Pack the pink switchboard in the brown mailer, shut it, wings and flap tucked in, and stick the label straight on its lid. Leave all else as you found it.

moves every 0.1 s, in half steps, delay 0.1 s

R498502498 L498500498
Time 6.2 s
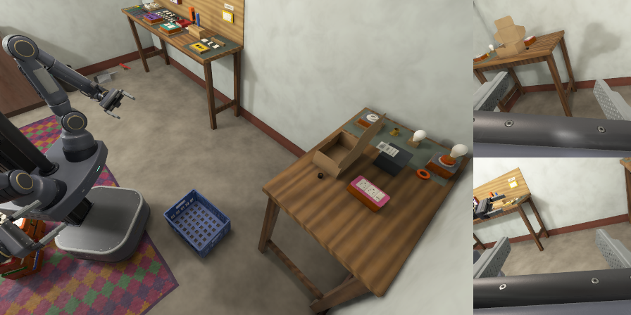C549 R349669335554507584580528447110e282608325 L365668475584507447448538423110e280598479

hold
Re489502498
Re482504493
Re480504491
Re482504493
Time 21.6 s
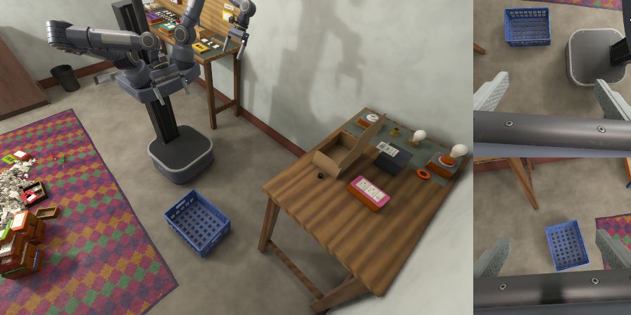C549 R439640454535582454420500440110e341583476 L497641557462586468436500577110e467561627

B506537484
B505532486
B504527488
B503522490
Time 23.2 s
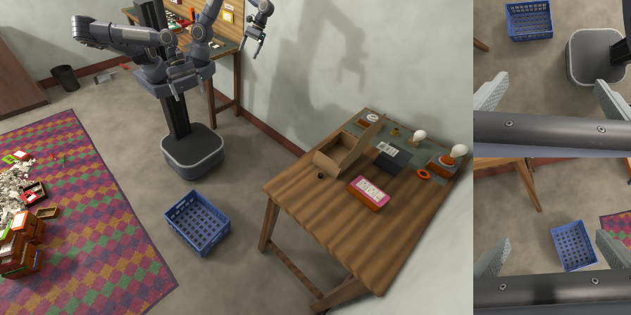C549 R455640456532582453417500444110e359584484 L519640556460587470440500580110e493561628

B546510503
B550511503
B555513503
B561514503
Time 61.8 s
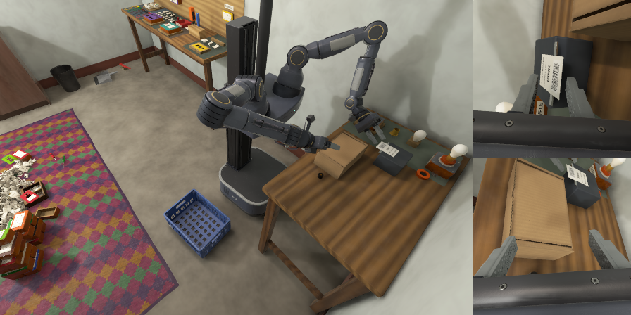C549 R600675415582553524554444437092e484606391 L676692438539536415476593528035e658601521

L503502495
hold
hold
L498498502500500500465
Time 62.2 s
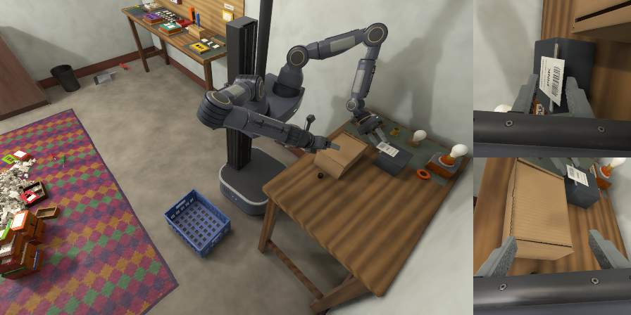C549 R600675415582553524554444437092e484606391 L677693437539536415476593528035e658601520

hold
hold
hold
hold
hold
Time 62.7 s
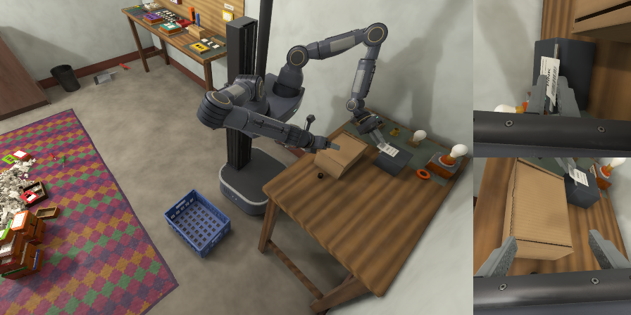C549 R600675415582553524554444437092e484606391 L677693437539536415476593528000e658601520

hold
hold
hold
hold
R509498504501502508475 L498494502
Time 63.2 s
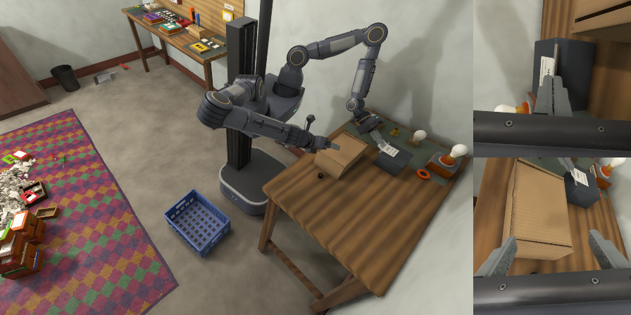C549 R600675415582553524554444437092e484606391 L677693437539536415476593528000e658601520

R524496508506502519460 L498484502
R543492513510504533460 L495468507
R556488516514508542460 L488452510
R566484518513510548460 L469442510497500496500e474450505
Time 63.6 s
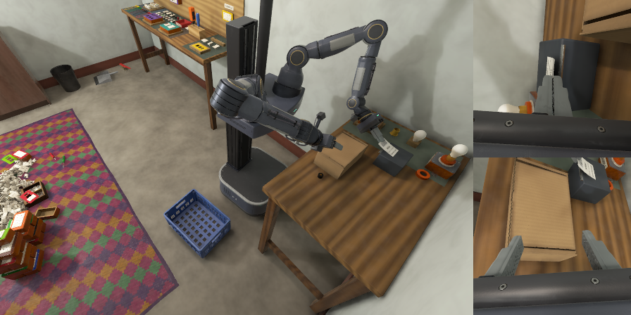C549 R608674416570567526562461432061e504590394 L676687438540536415475593528000e656596522

R566484518513508548460 L450444505493500493500
R564482519513508548460e622458543 L428448497488498490500
R558482520512508547466 L411454492486498488500
R544486516510506535500 L401464490488500488500
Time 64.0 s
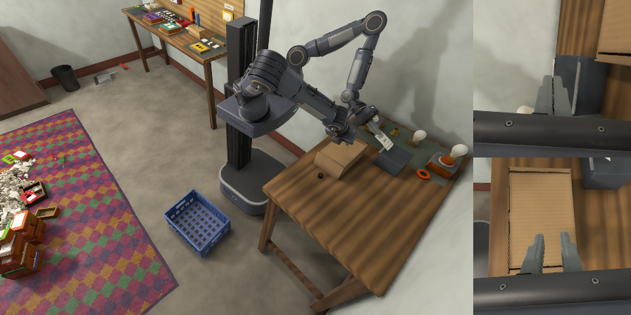C549 R622671419546584530566490426006e529579402 L663677438542528414481596521000e652590519

R529490513506504523500 L396472488
R511496506502502512500 L396490488505500503500
L392504489515500514500
L391514491522502520500
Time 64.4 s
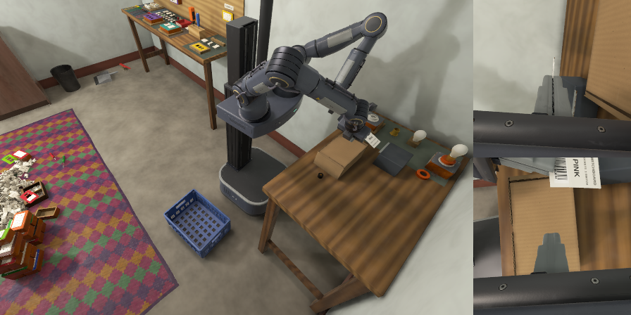C549 R626670421536588532565500424000e536579404 L642674436542530414480595523000e647589510

L399516492524502522500
L420514494522502518500
L442510496515502514500
L472506501
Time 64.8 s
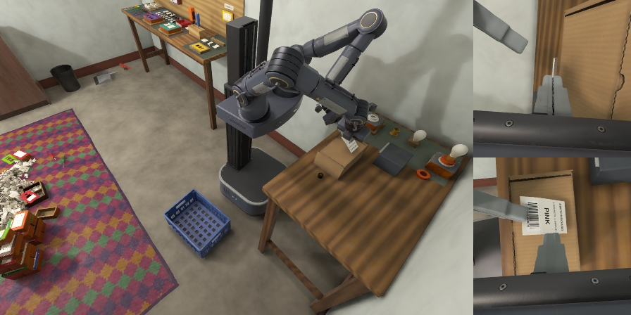C549 R626670421537588532565500424000e536579404 L625677435536547419469587537000e640584503

L490500502503500504500
hold
hold
R503504506 L500506502
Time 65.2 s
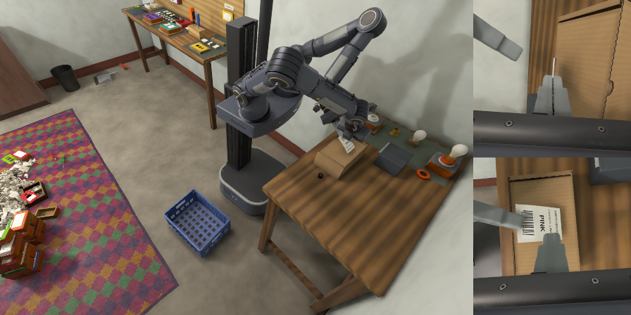C549 R626670421537588532565500424000e536579404 L624677435535549420467586538000e640583503

R510512508 L500512502
R517526513 L500522502
R522534518 L498526502
R524538520 L497528505
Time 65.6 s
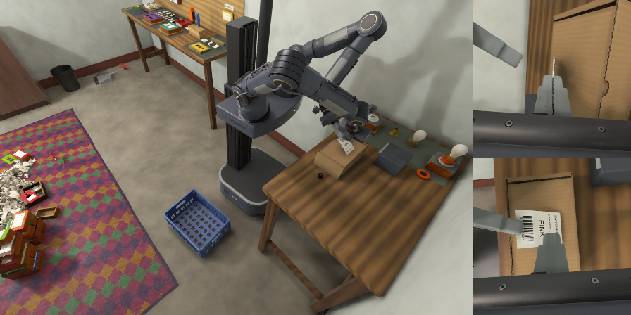C549 R629674423537588532565500424000e540582404 L624681435535549420467586538000e641587501

R522540520 L495526507
R517540515 L495522507
R512540512 L497516505
R508540509 L496510503e500510490
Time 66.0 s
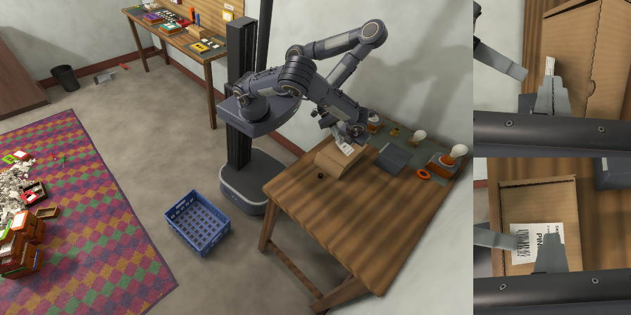C549 R633683426537588532565500424000e547586404 L623686436535548420467587538000e643593497

R505538507 Le497502492
R503532504
R501528504
R498518502
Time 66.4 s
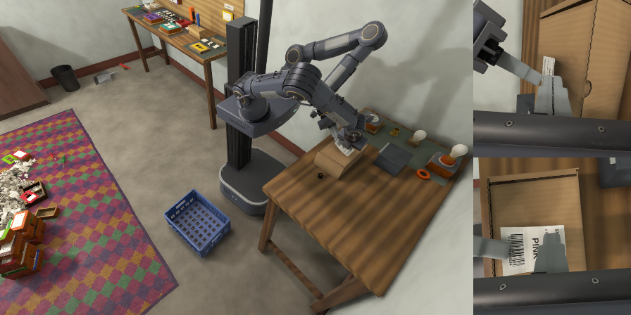C549 R634690427537588531565500424000e551590402 L623687436535548420467587538000e643593496

R498510502
hold
R498502502
hold
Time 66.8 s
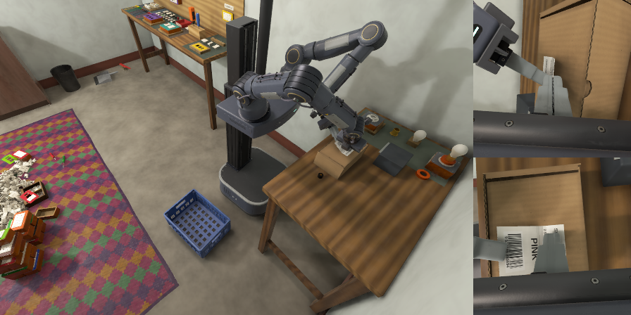C549 R634692427537588532565500424000e551591402 L623687436535548420467587538000e643593496

hold
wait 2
L499500504
hold
hold
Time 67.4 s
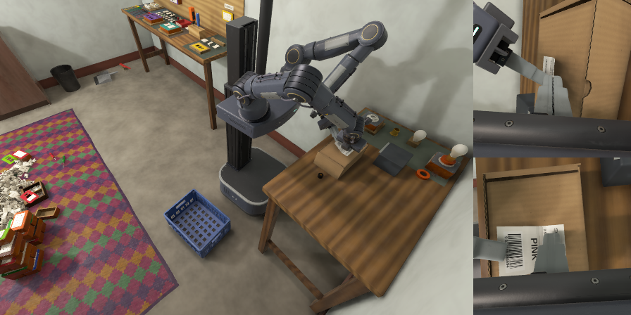C549 R634692427537588531565500424000e551591402 L623687436535548420467586538000e643593496

hold
L498498502500500500512
hold
hold
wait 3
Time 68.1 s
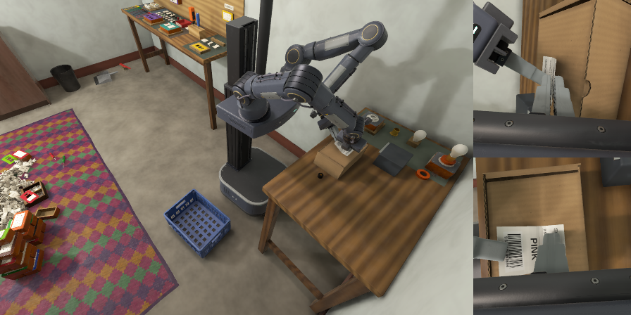C549 R634692427537588532565500424000e551591402 L623687436535549420467586538012e643593496

L496494509
L489486520
R500502500 L484472533500500500517
L480458546
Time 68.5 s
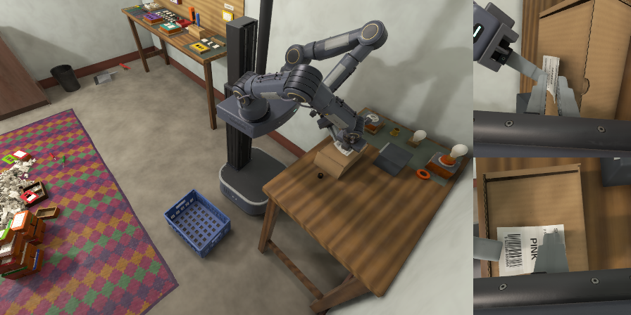C549 R634692427537588531565500424000e551591402 L622685439535549420467586538019e642591498

R498498502 L475446555500500500523
R496490503 L471436564
R488486512 L473442556500500498507
R475488529e486486502 L479456540
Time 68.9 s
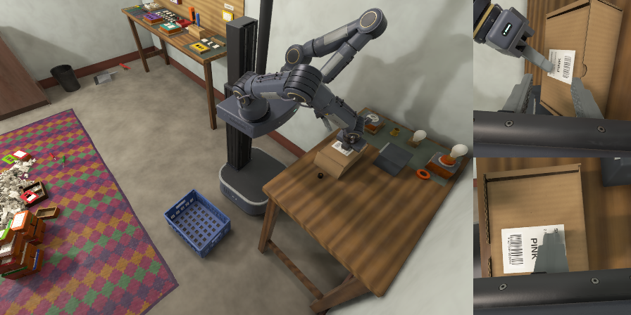C549 R634691427537588531565500424000e551590403 L617674450535549420467586538050e638579507

R474500533e490490502 L488476523
R482512522
R491516508 L498498502
R496512503
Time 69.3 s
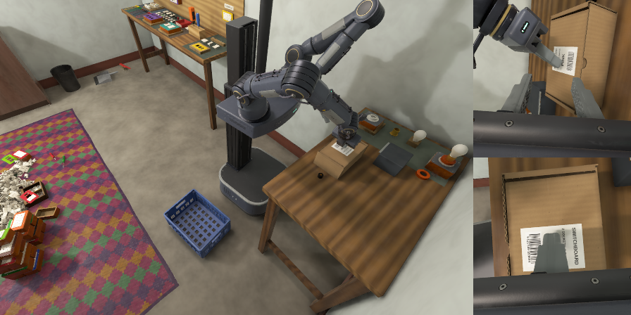C549 R629692432537588531565500424000e550589403 L615670454535548420468587538050e636576510

R498500500
R498492500
R492488510
R480486524 L498498502
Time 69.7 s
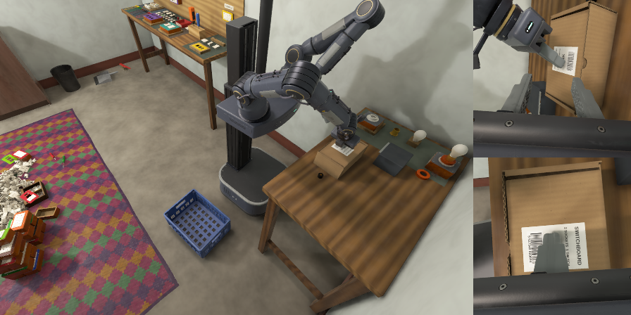C549 R629691432537588531565500424000e549588403 L615670454535548420468587538050e636576509

R475494529
R478506524
R486514515
R493514507
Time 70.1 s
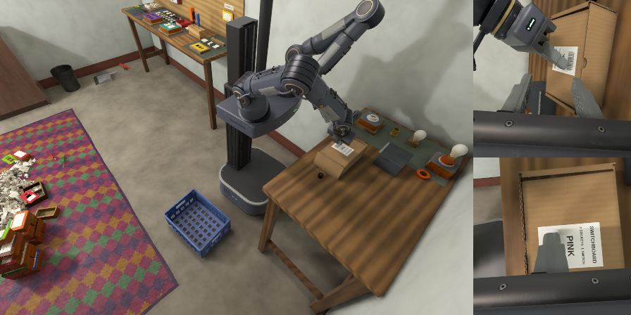C549 R625691437537588531565500424000e549585405 L615670454535548420468587538050e636576510

R496508503
R498506502
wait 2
R498494502500500500510
R498478500500500500528
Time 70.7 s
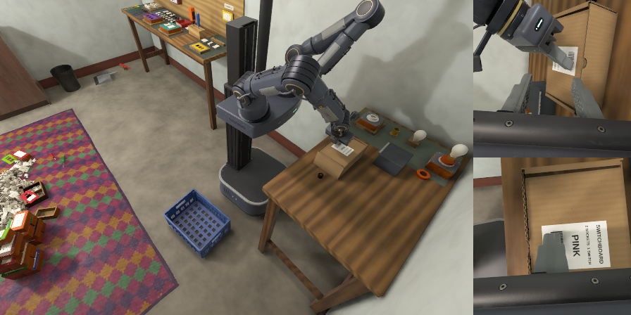C549 R625692437537587531565500424000e549586405 L615670454535548420468587538050e636576510

R494454491
R486436480500500500540
R480426467500500500530
R476420460500500500534
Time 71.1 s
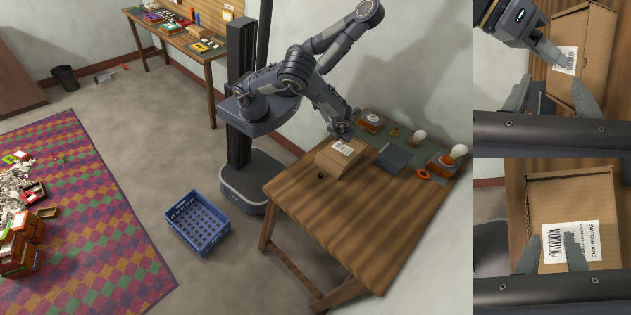C549 R623683435537587531565500424044e541579406 L615670454535548420468587538050e636576510

R475420454e437474499
R476424456e441480500
R481440465
R486458476
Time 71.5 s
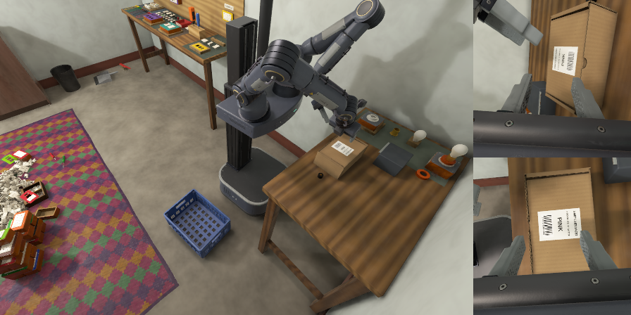C549 R618667426537587531565499424070e529574407 L615670454535548420468587538050e636576510

R492480489
hold
hold
hold
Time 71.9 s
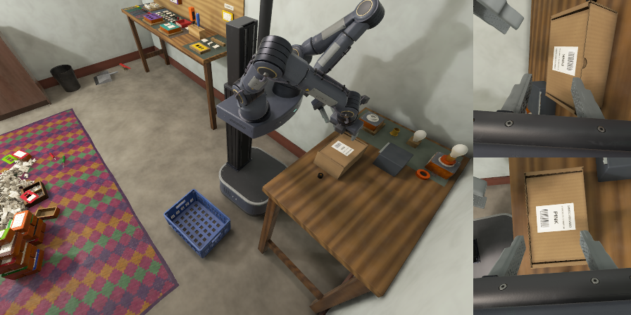C549 R617663423537587531565500424070e527573407 L615670454535548420468587538050e636576510

hold
hold
hold
hold
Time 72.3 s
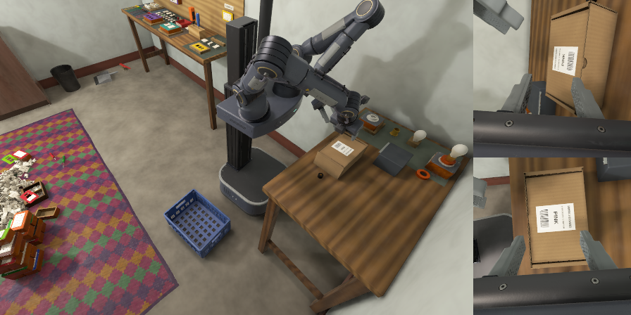C549 R617663423537587531565500424070e527573407 L615670454535548420468587538050e636576510

hold
hold
hold
hold
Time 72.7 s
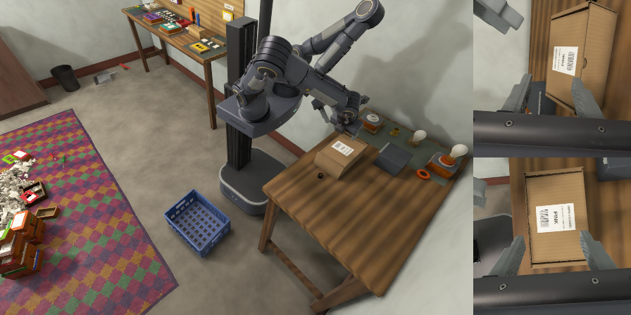C549 R617663423537587531565500424070e527573407 L615670454535548420468587538050e636576510

done
